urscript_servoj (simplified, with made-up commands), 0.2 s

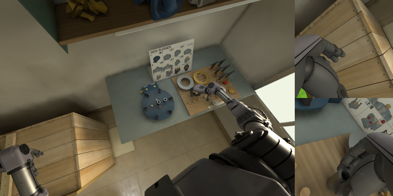R joints -13 48 65 94 -38 -65, 315 -586 54, 0 0 -100, 95 31 0, 20, tips 15 28 124, 22 63 126, 5 63 125, -11 40 59, -27 38 54. L joints 12 37 99 23 -105 0, 410 524 292, -54 21 -81, -84 -13 52, 96, tips 15 12 123, 26 -105 124, 5 -106 125, -16 -106 122, -40 -102 103. Torso joints 786. Base. Camera 208 -29 943, 31 -19 -93, -53 -85 0
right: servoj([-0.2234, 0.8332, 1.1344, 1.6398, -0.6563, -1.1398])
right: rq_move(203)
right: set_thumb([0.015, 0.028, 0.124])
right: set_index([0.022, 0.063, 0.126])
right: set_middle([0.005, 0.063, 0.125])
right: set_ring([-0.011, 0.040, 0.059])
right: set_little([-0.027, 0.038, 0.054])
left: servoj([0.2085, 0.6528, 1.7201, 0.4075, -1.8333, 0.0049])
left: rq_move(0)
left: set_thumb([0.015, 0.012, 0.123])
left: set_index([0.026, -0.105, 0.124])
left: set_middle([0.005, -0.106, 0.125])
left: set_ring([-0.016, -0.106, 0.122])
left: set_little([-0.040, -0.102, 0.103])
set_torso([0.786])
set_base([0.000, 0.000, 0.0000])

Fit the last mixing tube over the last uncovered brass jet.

right: servoj([-0.2743, 0.8725, 1.2055, 1.6422, -0.6336, -1.0797])
right: rq_move(242)
right: set_thumb([0.018, 0.053, 0.116])
right: set_index([0.021, 0.049, 0.121])
right: set_middle([0.005, 0.053, 0.120])
right: set_ring([-0.011, 0.041, 0.057])
right: set_little([-0.027, 0.039, 0.053])
set_base([0.000, 0.000, -0.0001])
